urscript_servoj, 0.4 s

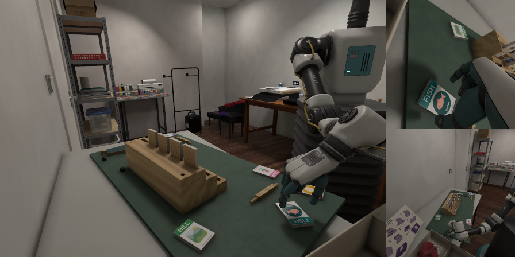R joints 38 -7 63 -45 -94 63, 558 -277 62, -16 -8 -98, 37 -93 2, 43, tips 15 7 125, 15 87 126, 6 43 74, -10 41 66, -21 39 60. Torso joints 395. Base. Camera 1031 -403 387, -92 -27 -29, -27 96 -4
servoj([0.6596, -0.1248, 1.1028, -0.7818, -1.6465, 1.0973])
rq_move(140)
set_thumb([0.015, 0.007, 0.125])
set_index([0.015, 0.087, 0.126])
set_middle([0.006, 0.043, 0.074])
set_ring([-0.010, 0.041, 0.066])
set_little([-0.021, 0.039, 0.060])
set_torso([0.395])
set_base([0.000, 0.000, 0.0000])

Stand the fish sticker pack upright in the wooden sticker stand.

servoj([0.6550, -0.1243, 1.1052, -0.7806, -1.6454, 1.0978])
set_middle([0.006, 0.044, 0.073])
set_ring([-0.010, 0.040, 0.065])
